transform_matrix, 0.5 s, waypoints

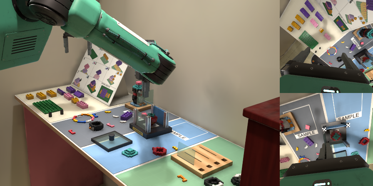R 669 -148 154, 0 0 -100, -37 -93 0, 2. L 659 241 291, 0 0 -100, 29 -96 0, 110. Base. Camera -616 -992 709, 78 53 -34, 57 -82 2
right matrix: 0.928 -0.373 0.000 0.669 -0.373 -0.928 0.000 -0.148 0.000 0.000 -1.000 0.154; gripper: 0.002
left matrix: 0.956 0.294 0.004 0.659 0.294 -0.956 -0.004 0.241 0.003 0.005 -1.000 0.291; gripper: 0.110
base: 0.000 0.000 0.000

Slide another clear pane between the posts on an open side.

right matrix: 0.928 -0.372 0.000 0.669 -0.372 -0.928 0.000 -0.149 0.000 0.000 -1.000 0.124; gripper: 0.000
left matrix: 0.956 0.294 0.004 0.660 0.294 -0.956 -0.003 0.241 0.003 0.004 -1.000 0.290
